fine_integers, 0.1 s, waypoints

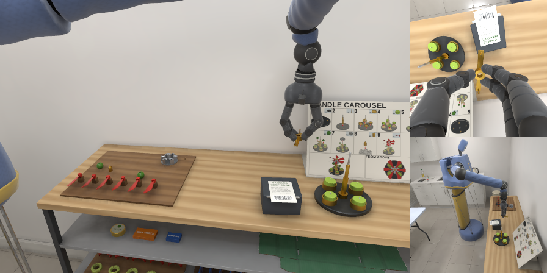R 832 -561 230, 0 0 -100, -6 100 0, 10, tips 0 -18 176, 15 15 178, -15 14 178. Base. Camera -92 -703 638, 80 43 -41, 45 -89 -5
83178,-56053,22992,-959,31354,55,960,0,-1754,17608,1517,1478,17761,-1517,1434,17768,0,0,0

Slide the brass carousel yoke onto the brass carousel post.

83999,-61949,24526,-471,31338,-54,0,0,-383,17075,1517,334,17294,-1517,378,17308,-4,3,-1
